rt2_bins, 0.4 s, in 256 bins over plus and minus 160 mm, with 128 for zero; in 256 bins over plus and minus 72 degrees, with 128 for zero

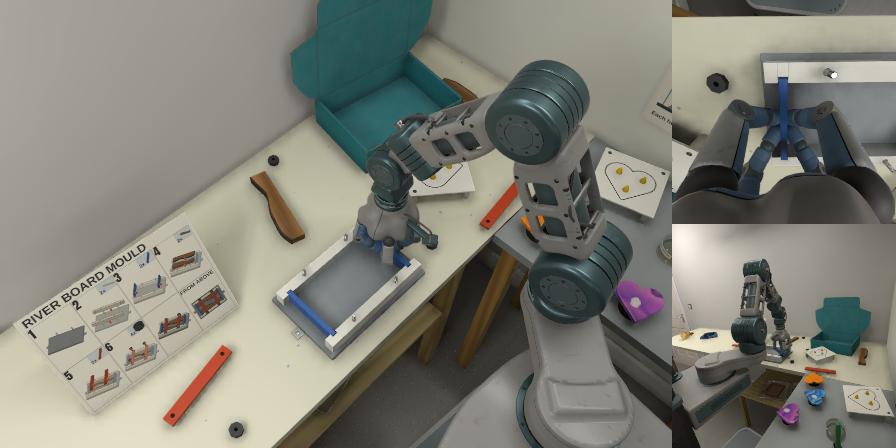R 498 -21 37, 0 0 -100, 64 77 0, 12, tips 0 -16 155, 14 0 155, 0 15 155, -16 0 155. Base. Camera 67 436 1049, 44 -34 -83, -62 -78 -1

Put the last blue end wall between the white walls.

0 128 128 129 128 128 128 202 128 99 142 170 129 154 128 167 152 88 129 153 128 128 128
